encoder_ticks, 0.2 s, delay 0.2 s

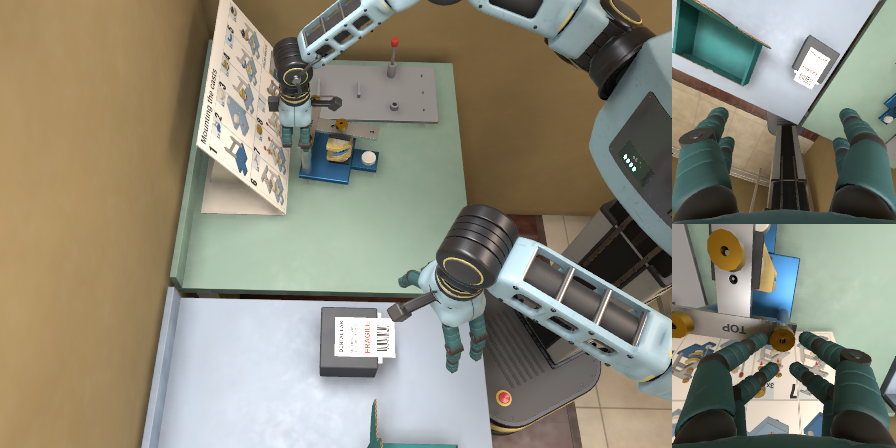R joints -64 138 7 65 -31 50 101, 509 -494 146, 0 0 -100, 44 90 0, 32, tips 18 -24 131, 19 23 131, -19 14 128, -19 -14 128. L joints 109 13 -94 70 -73 96 -33, 519 33 386, 0 0 -100, 0 -100 0, 112, tips 19 66 131, 19 -66 131, -19 -66 131, -19 66 131. Torso joints 852. Camera 774 197 1139, -22 -42 -88, -90 43 2
1318,3621,2130,2788,1693,2617,3201,32,18,-24,131,19,23,131,-19,14,128,-19,-14,128,3284,2201,980,2848,1215,3146,1675,112,19,66,131,19,-66,131,-19,-66,131,-19,66,131,852

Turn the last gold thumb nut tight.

1323,3621,2112,2790,1710,2614,3406,32,18,-24,131,19,25,131,-19,23,131,-19,-23,131,3284,2201,980,2847,1216,3146,1674,112,19,66,131,19,-66,131,-19,-66,131,-19,66,131,851
